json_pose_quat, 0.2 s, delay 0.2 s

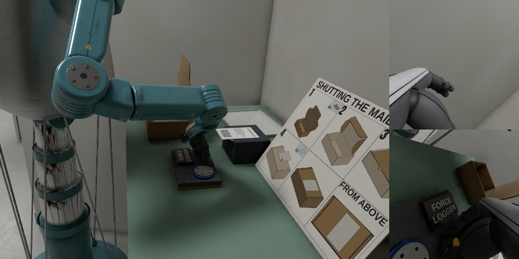R 162 -456 42, 26 -19 -95, 49 87 -4, 12, tips 15 34 124, 21 61 125, 4 62 125. L 350 193 228, 31 -93 18, -94 -34 -11, 96, tips 15 12 123, 21 -106 124, 4 -106 125. Base. Camera -529 -870 476, 77 50 -40, 56 -83 4
{"right": {"position": [0.162, -0.456, 0.042], "rotation": [0.152, 0.246, 0.955, -0.059], "gripper": 0.012, "thumb": [0.015, 0.034, 0.124], "index": [0.021, 0.061, 0.125], "middle": [0.004, 0.062, 0.125]}, "left": {"position": [0.350, 0.193, 0.228], "rotation": [0.412, 0.496, -0.403, 0.649], "gripper": 0.096, "thumb": [0.015, 0.012, 0.123], "index": [0.021, -0.106, 0.124], "middle": [0.004, -0.106, 0.125]}, "base": [0.000, 0.000, 0.000]}

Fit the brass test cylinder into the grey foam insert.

{"right": {"position": [0.161, -0.456, 0.036], "rotation": [0.176, 0.248, 0.951, -0.053], "gripper": 0.000, "thumb": [0.017, 0.052, 0.118], "index": [0.020, 0.049, 0.121], "middle": [0.005, 0.056, 0.123]}}
